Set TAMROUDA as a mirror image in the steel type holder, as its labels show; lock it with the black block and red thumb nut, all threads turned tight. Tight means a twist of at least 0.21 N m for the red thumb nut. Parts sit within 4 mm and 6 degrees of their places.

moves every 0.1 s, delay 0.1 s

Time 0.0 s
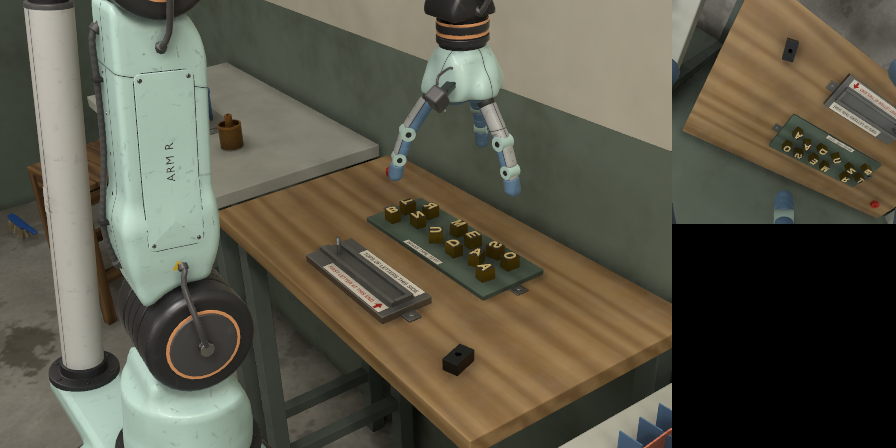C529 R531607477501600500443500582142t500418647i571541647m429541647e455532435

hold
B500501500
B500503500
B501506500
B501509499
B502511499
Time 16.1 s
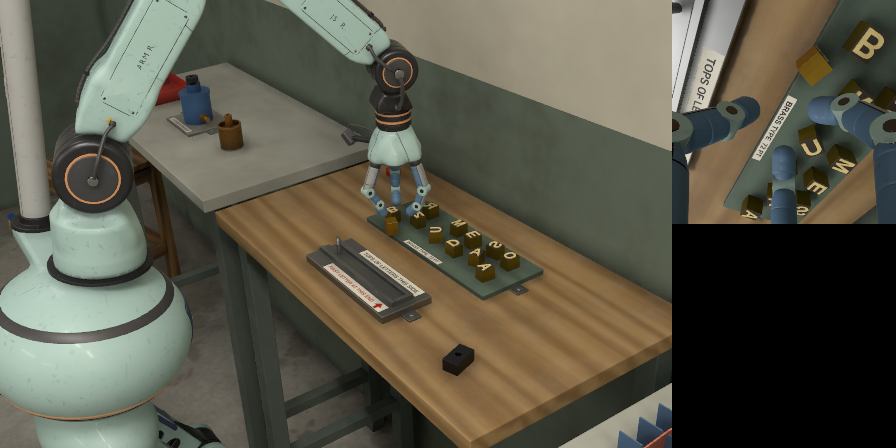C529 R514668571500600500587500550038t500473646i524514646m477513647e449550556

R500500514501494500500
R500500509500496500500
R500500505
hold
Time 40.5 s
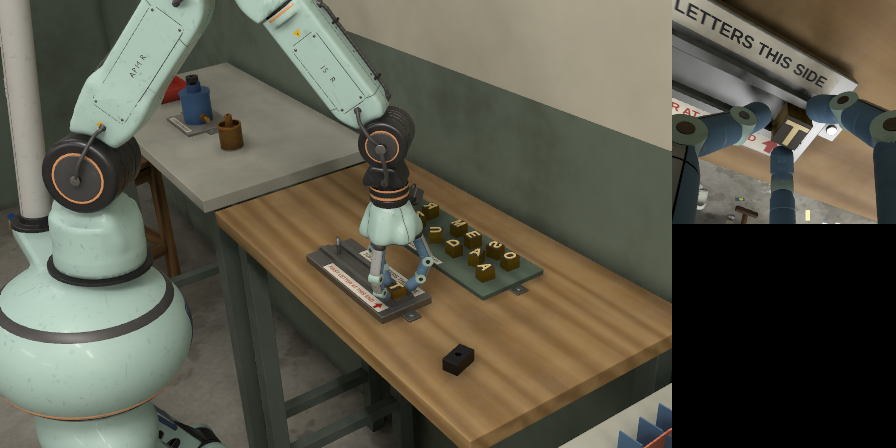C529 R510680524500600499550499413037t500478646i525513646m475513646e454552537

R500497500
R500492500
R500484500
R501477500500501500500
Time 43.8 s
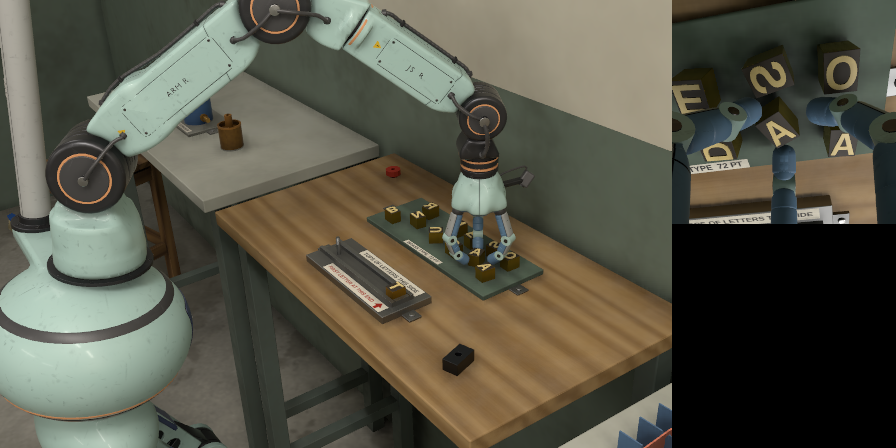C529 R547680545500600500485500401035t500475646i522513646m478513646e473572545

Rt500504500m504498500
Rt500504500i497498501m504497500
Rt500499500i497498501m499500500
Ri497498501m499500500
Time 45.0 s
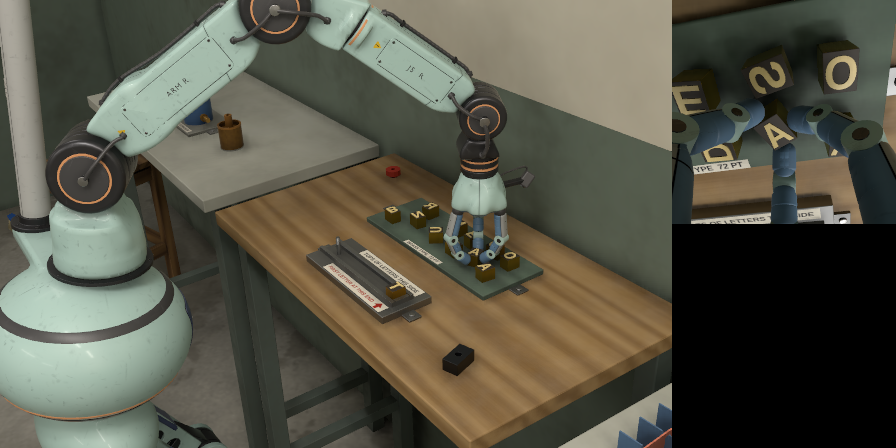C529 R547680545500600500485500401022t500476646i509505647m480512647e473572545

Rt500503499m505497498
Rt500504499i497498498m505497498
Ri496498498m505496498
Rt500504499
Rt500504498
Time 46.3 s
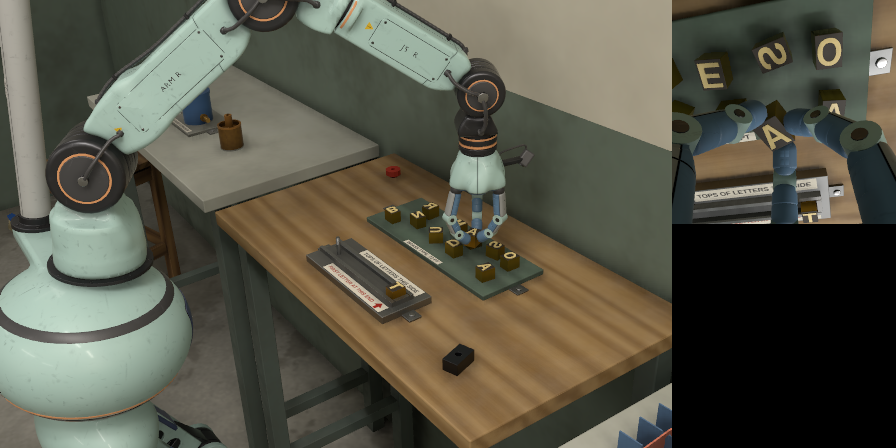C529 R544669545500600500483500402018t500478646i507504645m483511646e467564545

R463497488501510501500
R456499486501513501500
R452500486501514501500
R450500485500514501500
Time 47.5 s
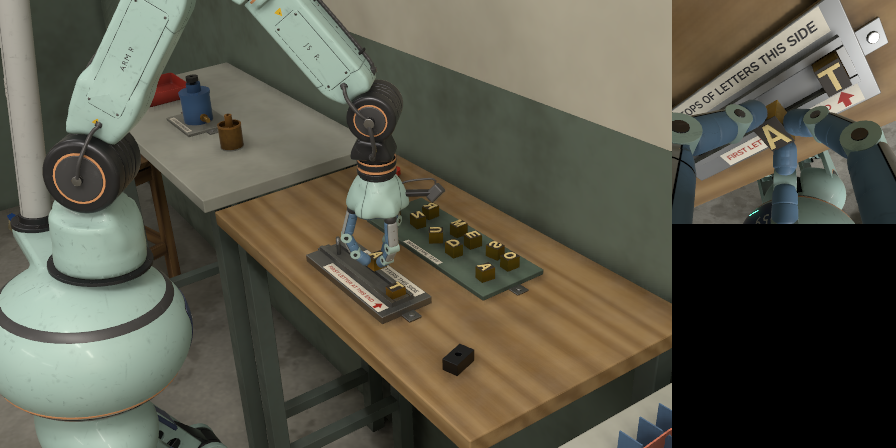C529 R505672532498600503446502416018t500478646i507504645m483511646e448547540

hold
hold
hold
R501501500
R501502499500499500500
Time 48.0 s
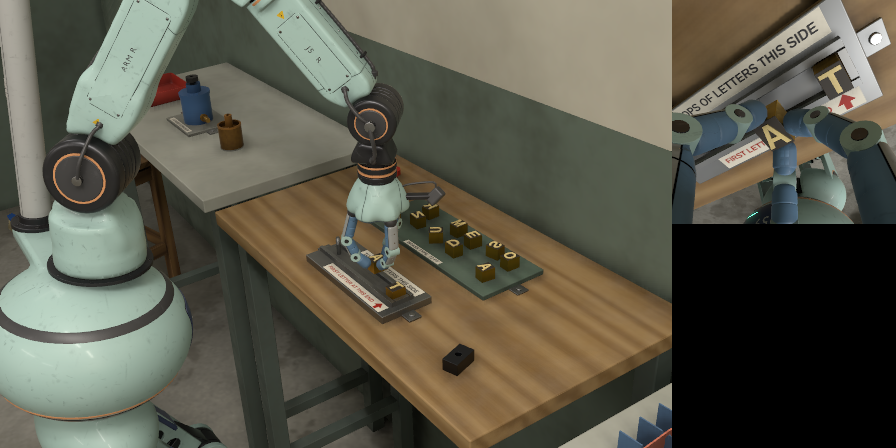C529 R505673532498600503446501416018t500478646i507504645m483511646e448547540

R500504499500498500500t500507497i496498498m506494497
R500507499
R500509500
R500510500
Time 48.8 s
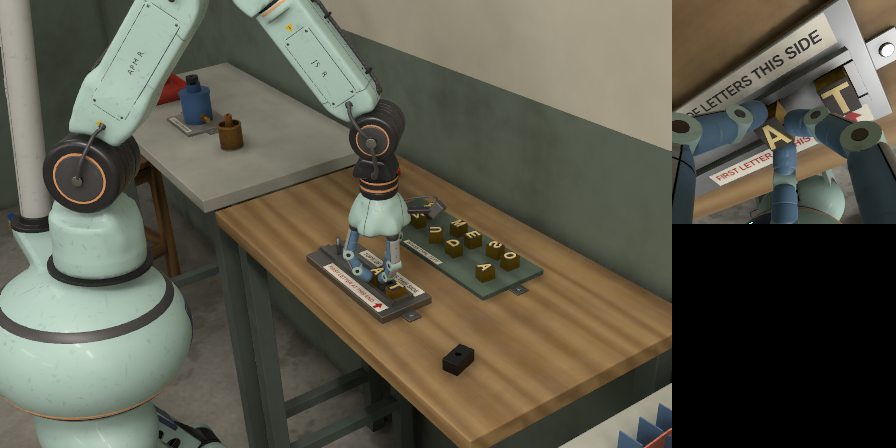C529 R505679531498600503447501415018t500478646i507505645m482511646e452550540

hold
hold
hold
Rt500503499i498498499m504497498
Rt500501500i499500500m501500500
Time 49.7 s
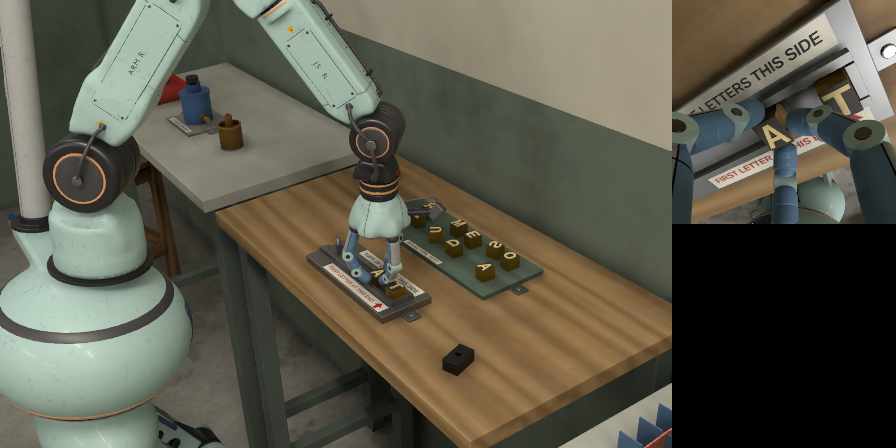C529 R505680531498600503447501415027t500474646i512507646m479513646e452550540

Rt500499500m497501500
Ri511506502
R500501500i512507503
R499501501i512507503
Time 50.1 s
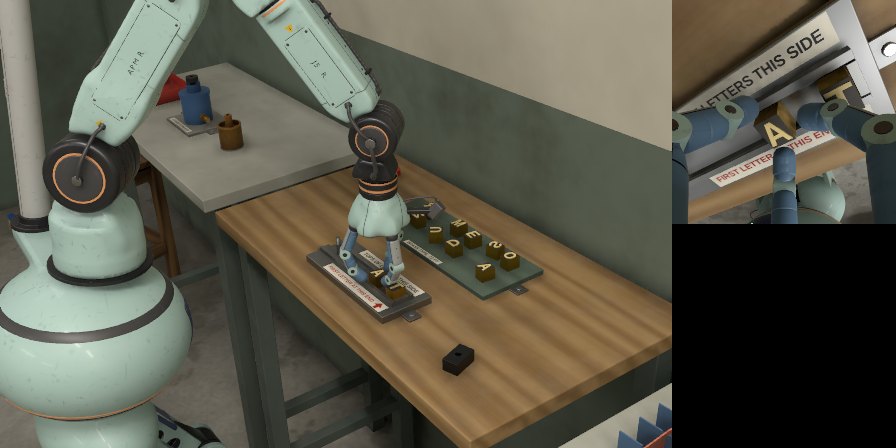C529 R505679532498600503447501415034t500472646i517510644m476514647e452550540

R498501502i513508503
R498500504i513508503
R499500503500497500500i512507503
R500501501501492500500i510506503
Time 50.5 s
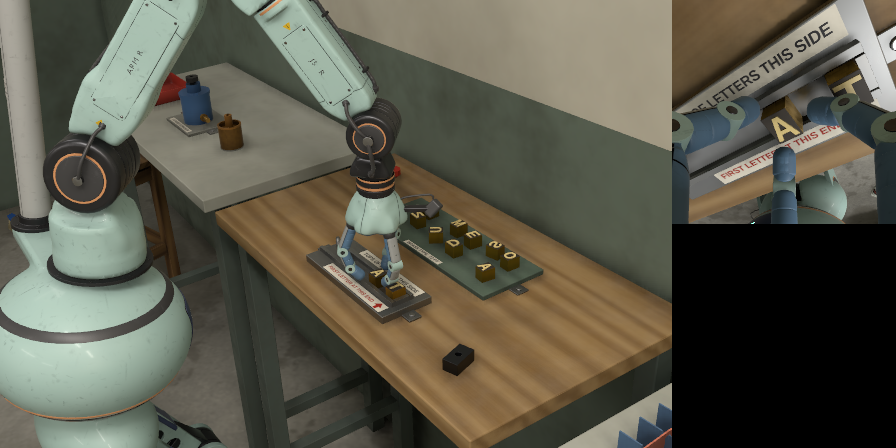C529 R504679533498600503449501414040t500473646i524515646m476514647e451549541

R501501500501483499500
R501501499500472499500i508503502
R502502498500463499500
R502502498500456499500i507501502
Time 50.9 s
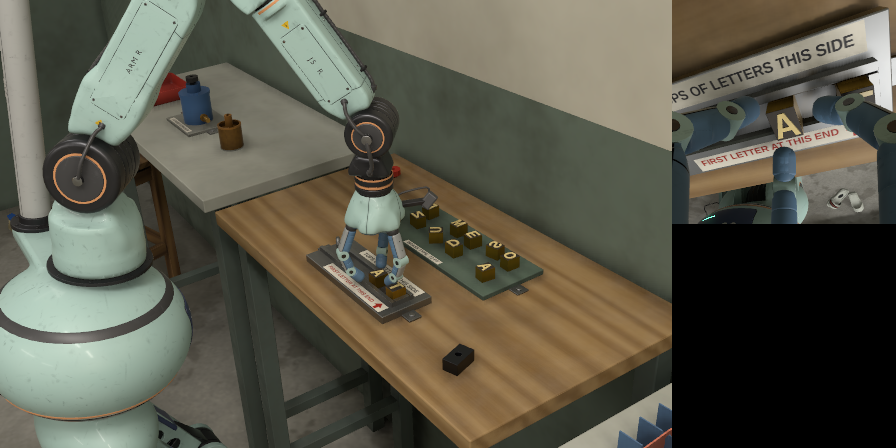C529 R504679533498600502477501403041t500472646i526516647m476514647e451549541

R502501497500455499500
R502501497500459499500i501500500
R502500497500468499500i496498499
R501500498500479499500i494497498
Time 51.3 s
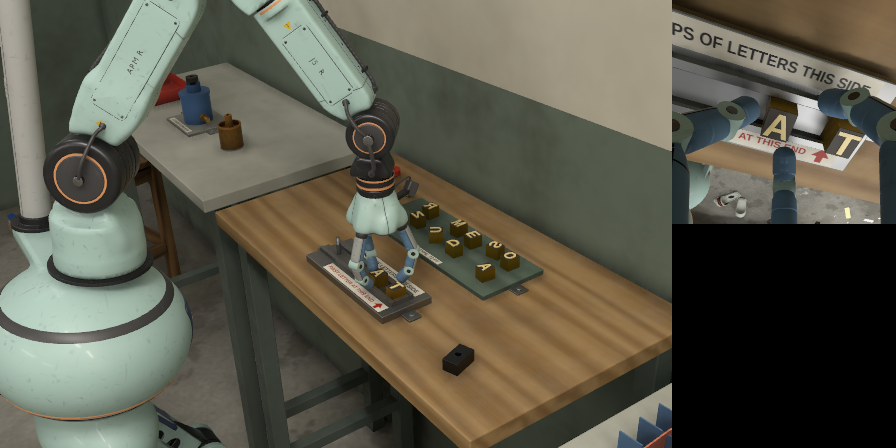C529 R505679532499600500538501408044t500472646i531517648m476514647e451549541

R501500498500489499500i494497499
R502500496
R504500493500499500500
R505501492
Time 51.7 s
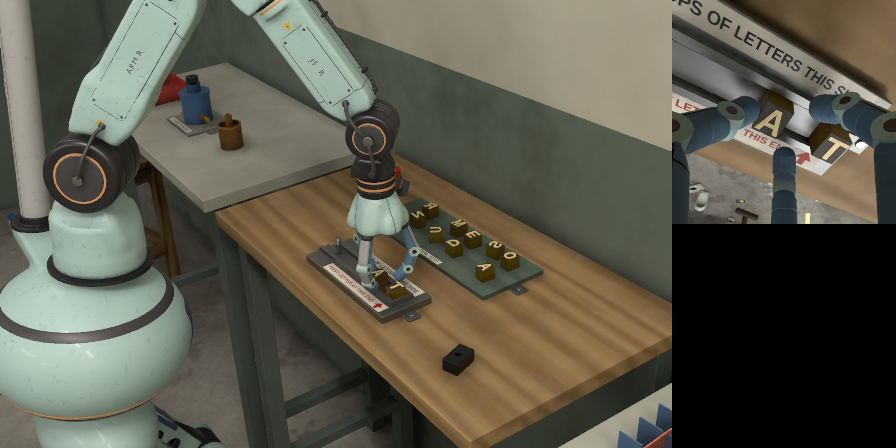C529 R506679530500600500552500414040t500472647i524514647m476514647e451550540

R505501492
R504500492
R504500492
R504500493
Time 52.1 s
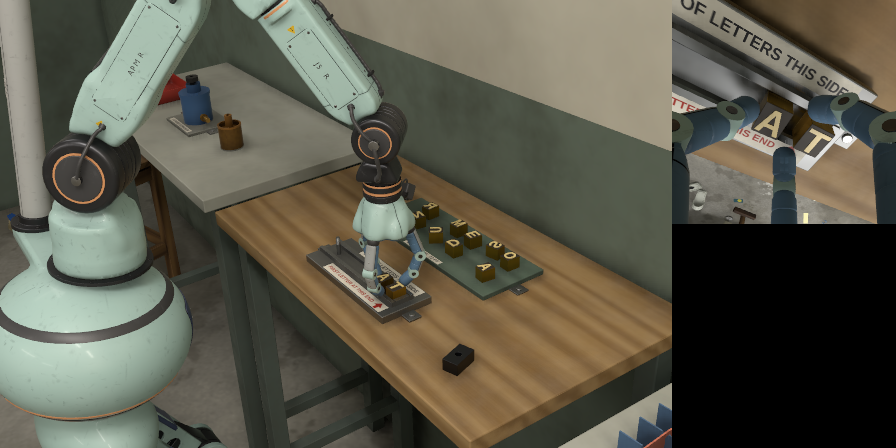C529 R508679527500600500552500414040t500472647i524513647m476514647e453550539

R503500495
R502500496
R502500497
R502500497
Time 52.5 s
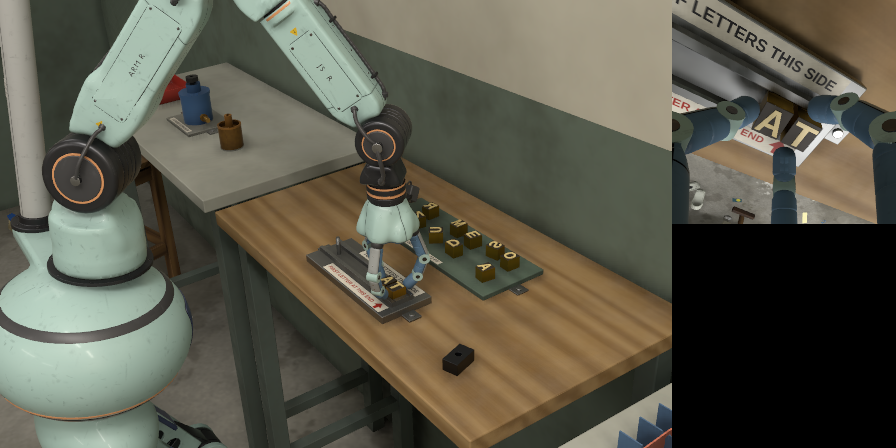C529 R509679525500600500552500414040t500472647i524513647m476514647e454551538

hold
hold
hold
R499500502
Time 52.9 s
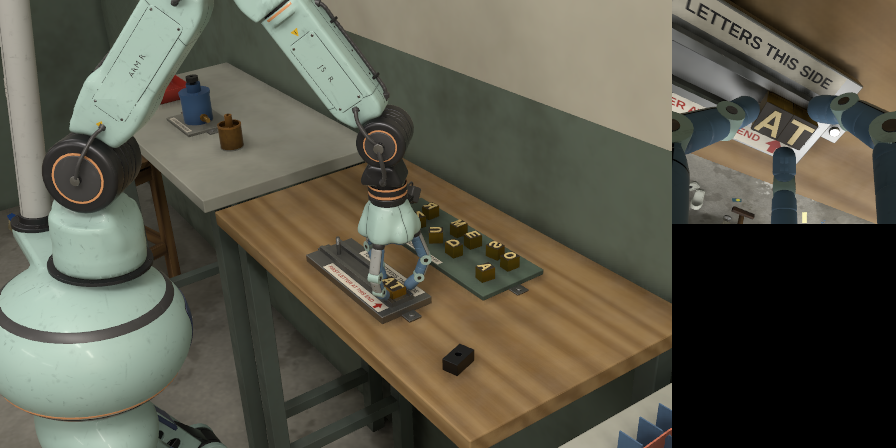C529 R509679524500600500552500414040t500472647i524513647m476514647e454551537

R498498503
R499493502
R500488501
R501481501
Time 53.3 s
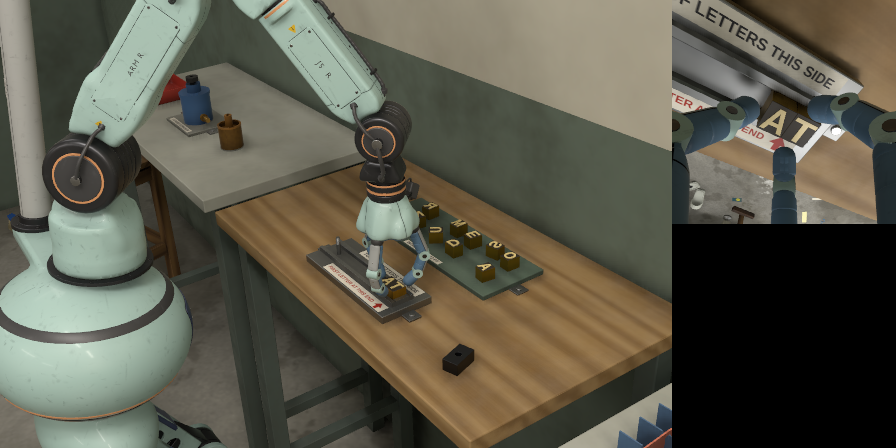C529 R509676525500600500552500414039t500472647i524513647m476514647e452550538

R502477503i498499500m501499500
R508483511t500504499i494497498m505497498
R515492521t500501500i499500500m500499500
R523498532t500503499i495498498m504498499
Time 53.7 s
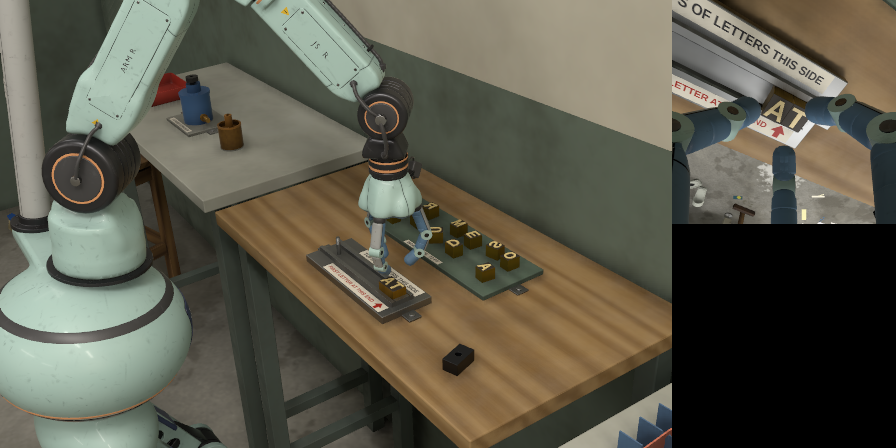C529 R512669530500600500552500414033t500475646i521512646m478513646e449548540

R529500540t500499501i502501501m499500501
R532500544
R533500545m499501501
R533500546
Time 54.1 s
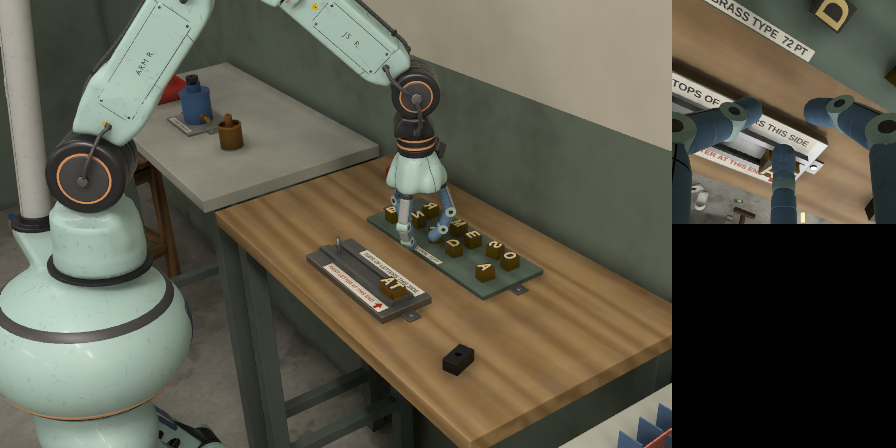C529 R523669546500600500552500414035t500474647i522512647m478512646e454552545

R533501546
R531502543
R527503538
R520507528
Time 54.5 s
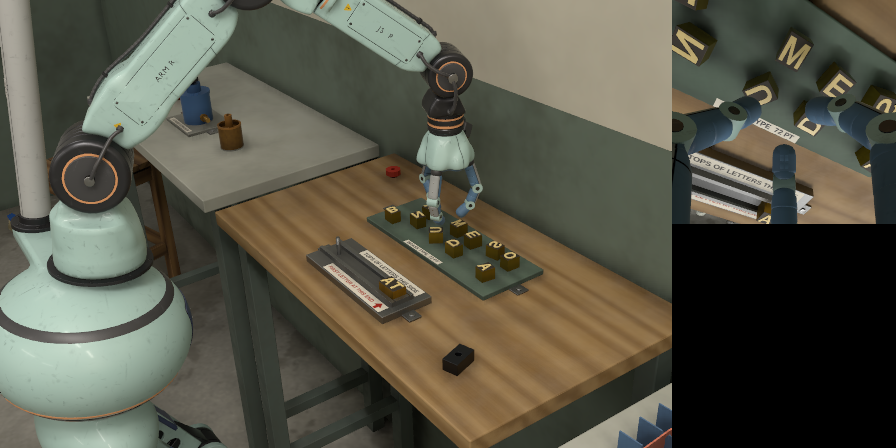C529 R538670568500600500552500414036t500474647i522513647m478513647e464563555

R513511517
R506510509
R502507503
R500504500
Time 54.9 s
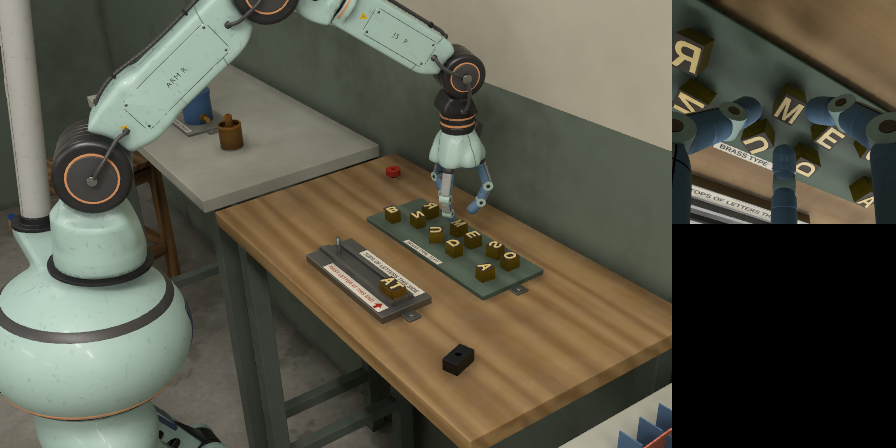C529 R541674573500600500552500414036t500474647i522513647m478513647e468568557

hold
hold
hold
R500501500499500500500
R500503500
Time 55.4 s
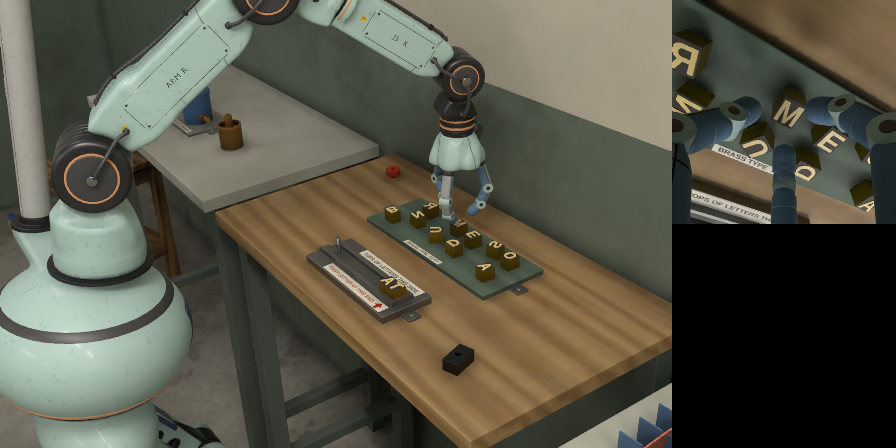C529 R541674573500600500552500414036t500474647i522513647m478513647e468568558

R500507500
R500510500
R500511500
R500510500
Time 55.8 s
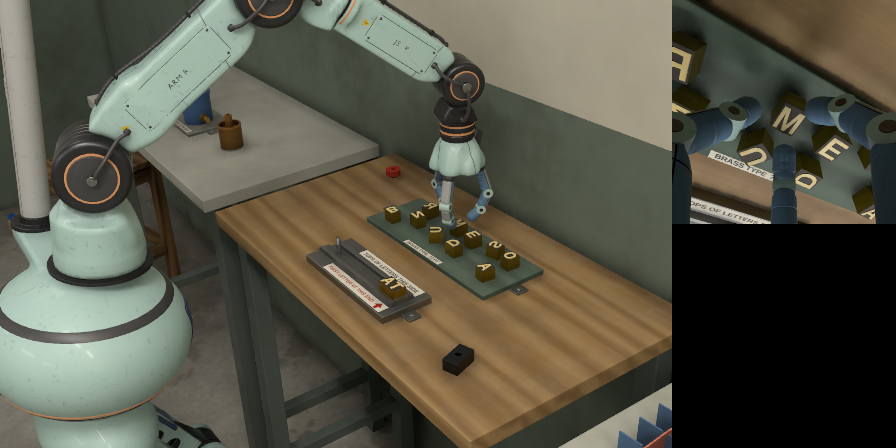C529 R541678573500600500552500414036t500474647i522513647m478513647e469570558

R500508500
R500505500
hold
hold
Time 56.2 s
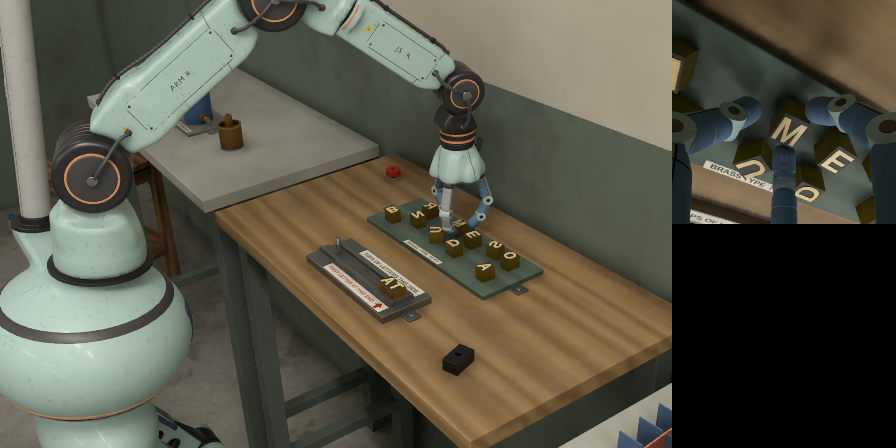C529 R541680573500600500552500414036t500474647i522513647m478513647e470571558

Rt500506500i495497500m505497500
hold
Rt500506500i495497500m505497500
Rt500506499i499500499m501499499
Rt500506499
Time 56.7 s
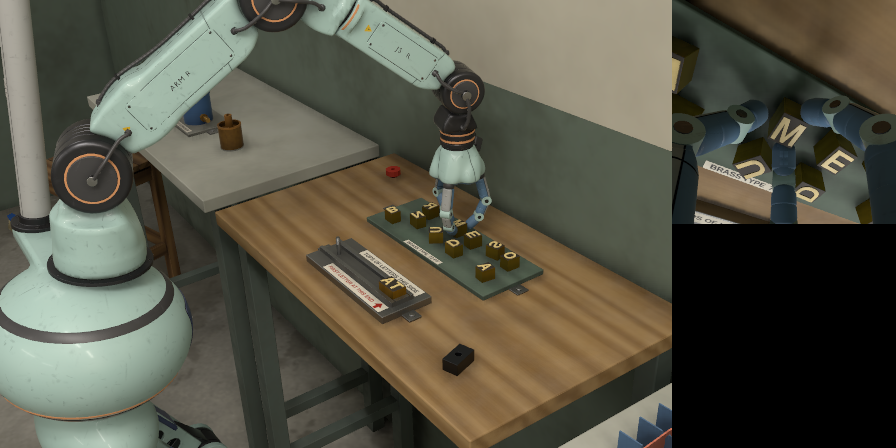C529 R541680573500600500552500414027t500480647i519510647m481511647e470571558

Rt500506500
Rt500504500m501500500
Rt500504500
Rt500505500
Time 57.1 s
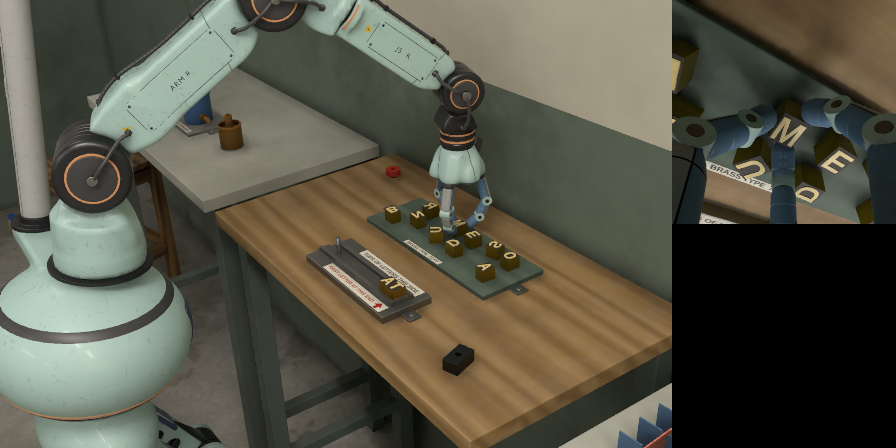C529 R541680573500600500552500414024t500486647i520511647m480511647e470571558

Rt500501499i498499499m503499499
Rt500503498i493496497m507496497
Rt500504497i490495496m510495495
hold
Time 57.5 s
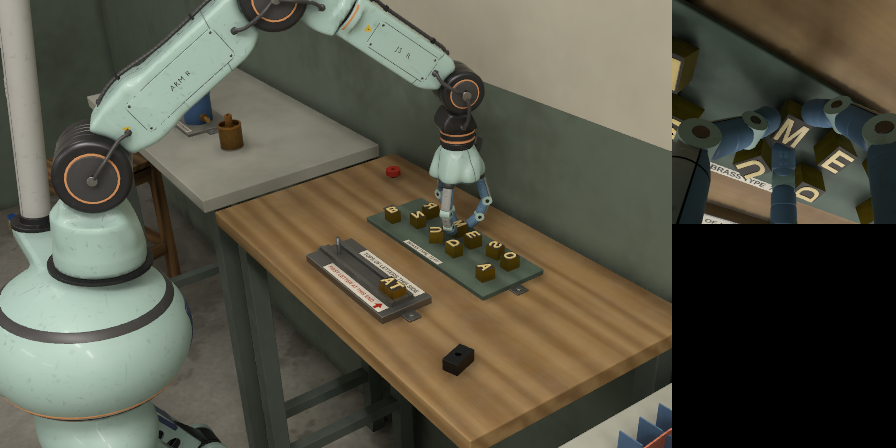C529 R541680573500600500552500414020t500488646i519510646m481510646e470571558

R500500500i492497497
Rm508497497
hold
hold
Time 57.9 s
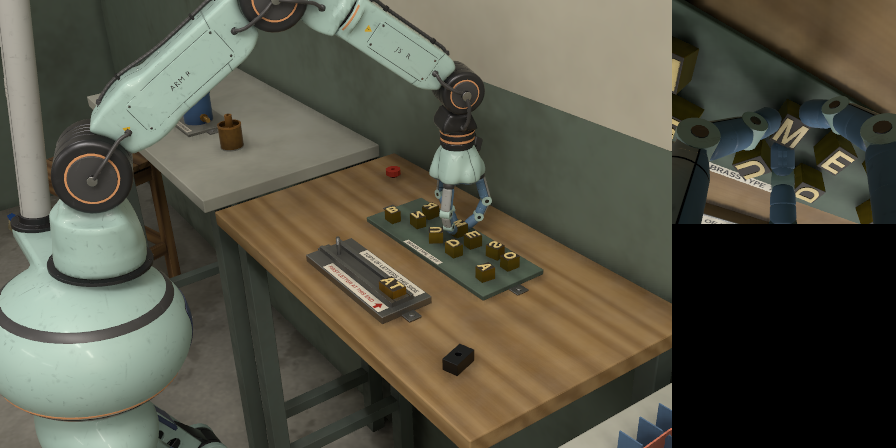C529 R541680573500600500552500414019t500489646i519510646m482509646e470571558

R500495500
R500488500
R500479500
R499473499
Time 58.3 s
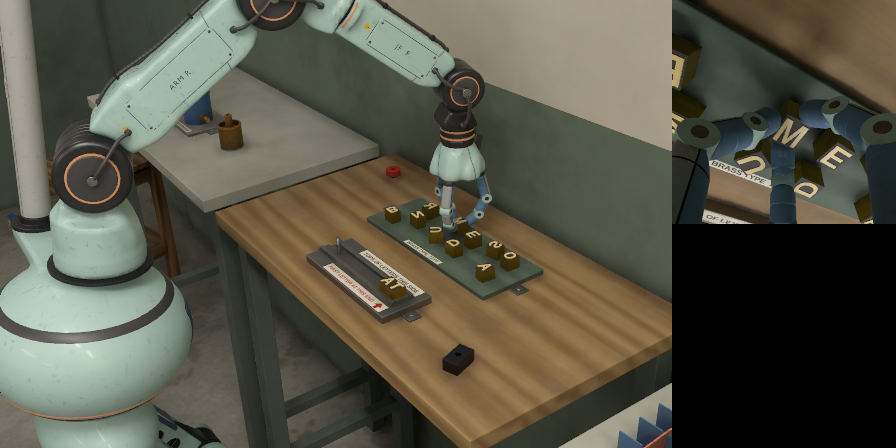C529 R541678573500600500552500414019t500489646i519510646m482510646e469570558

R494476494
R488484488
R481492480
R474497472
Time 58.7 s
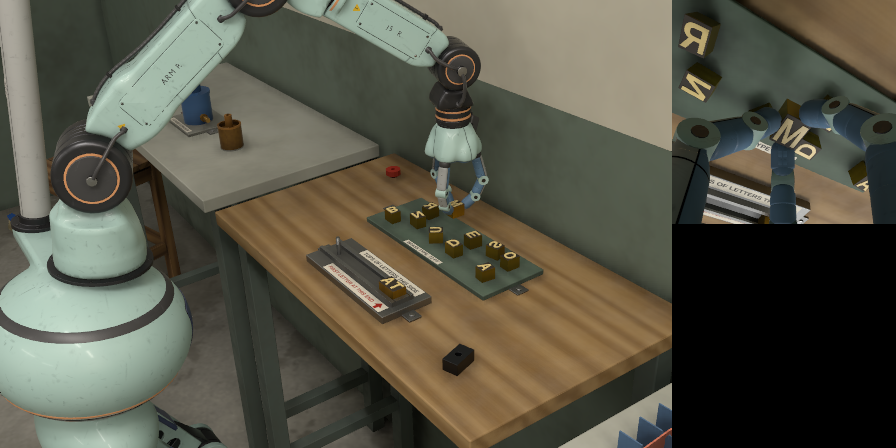C529 R538668569500600500552499414019t500489646i519510646m482510646e463561555

R468499467i491497497m509498497
R465499464
R464500463
R464500462
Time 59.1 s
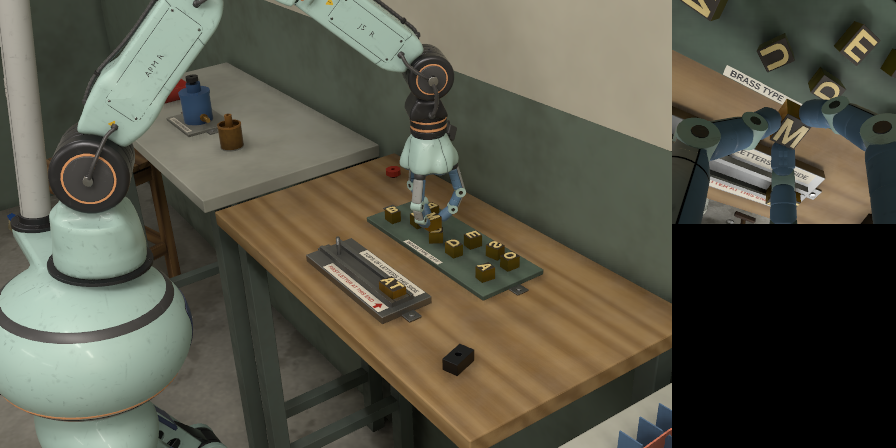C529 R524668554501600500552500414019t500489646i519510646m482510646e454552548

R466499464i491498496
R466499465500499501500
R471501470
R478504477
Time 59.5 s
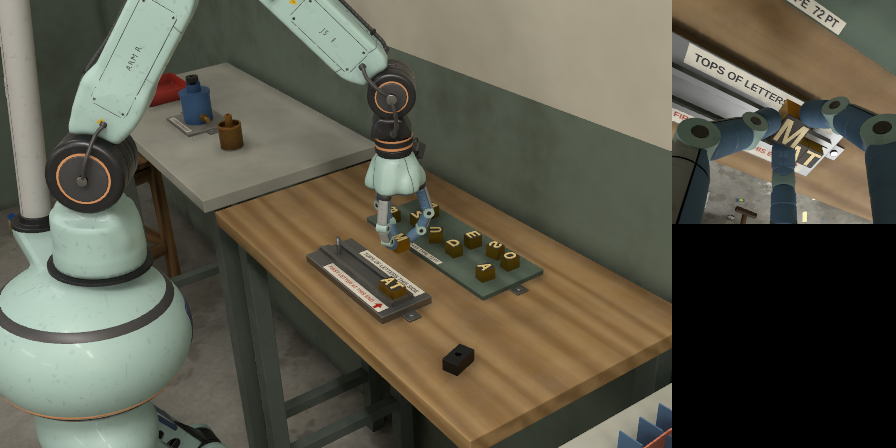C529 R510668538500600500552500415019t500489645i518511646m482510646e446546543

R486507486499500500500
R493509493t500503499
R497509497m510497496
R500506499
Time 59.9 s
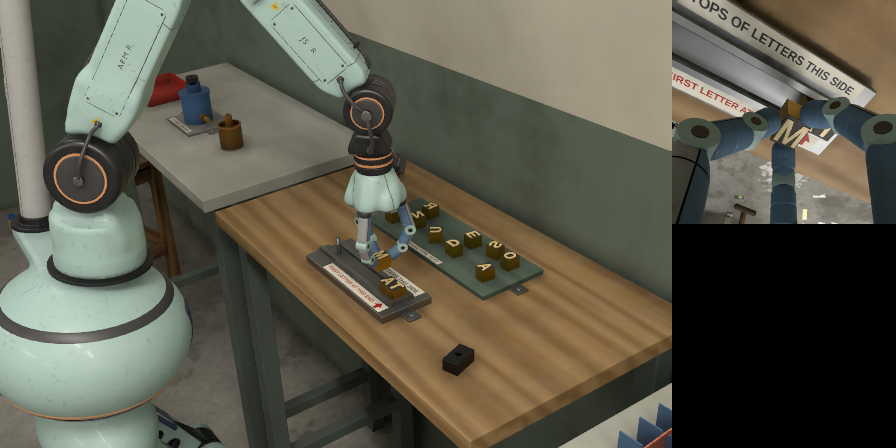C529 R505671532500600500553499415019t500489646i518511646m482510646e446546542

R501503500
R500501500
hold
hold
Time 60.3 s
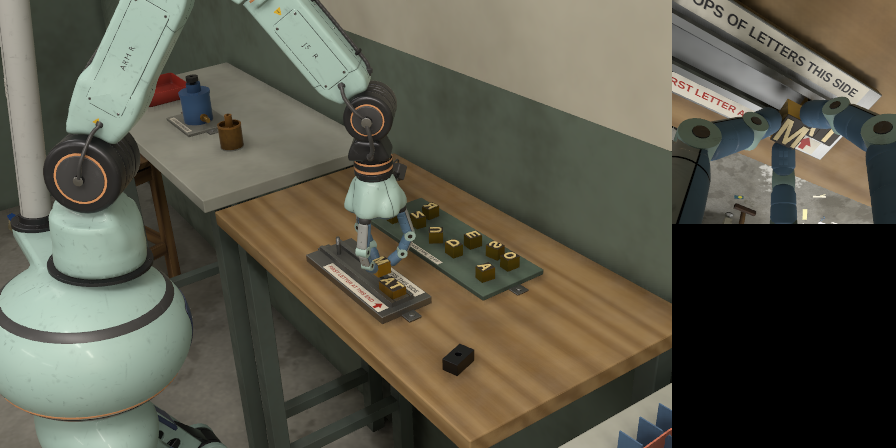C529 R505673532500600499553499415019t500489646i519511646m482510646e446546542

R500501500
R500502500500500501500
R500504500501500502500i490497497
R500506500
R500509500
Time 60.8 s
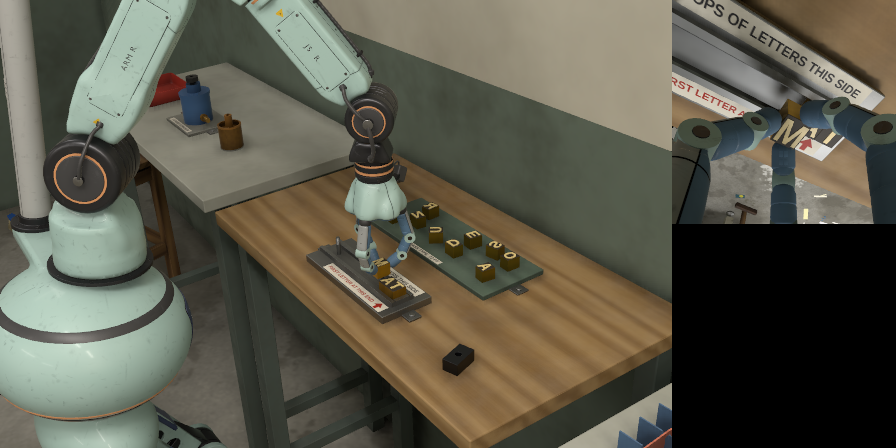C529 R505674532499600500553500415019t500489646i519511646m482510646e447547541

R500510500i490497496
R500509500t500502499
R500507500
R500505500
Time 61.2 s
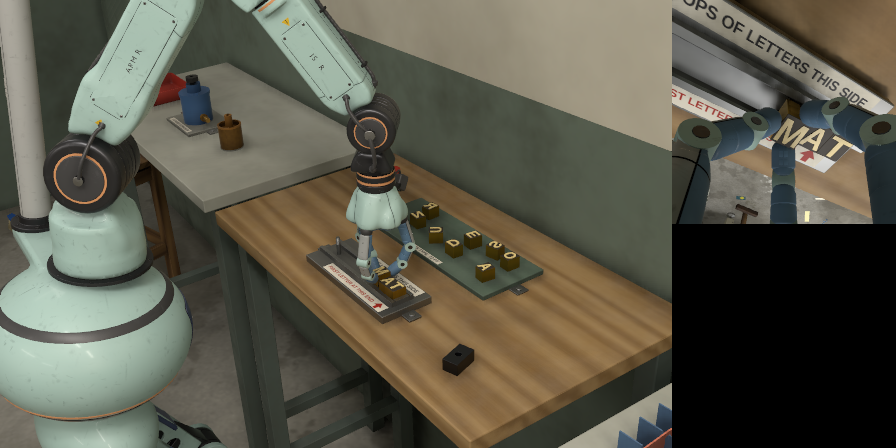C529 R505678532498600500553501415019t500489646i518511646m482510646e451549541

R500503500i491498496
R500501499
hold
R501500498
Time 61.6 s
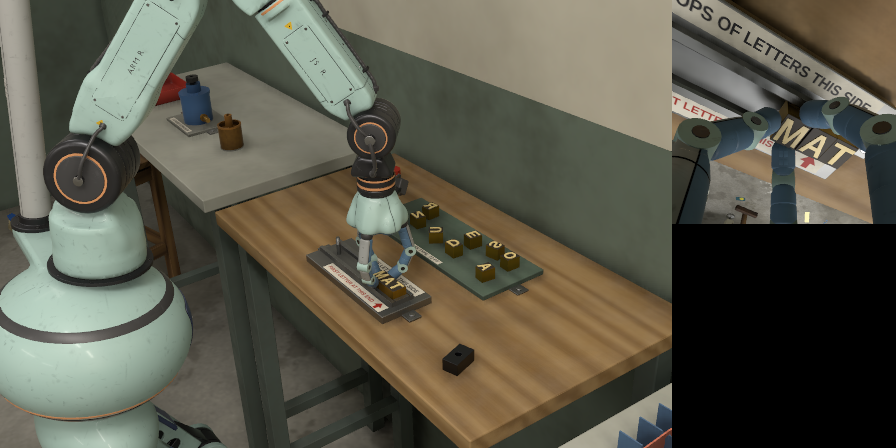C529 R505679532499600500553501415019t500489646i518511646m482510646e451550541

Ri490498496
hold
Rm510498496
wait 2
Rt500501499i495499498m505499498
Rt500499500i499500500m500500501
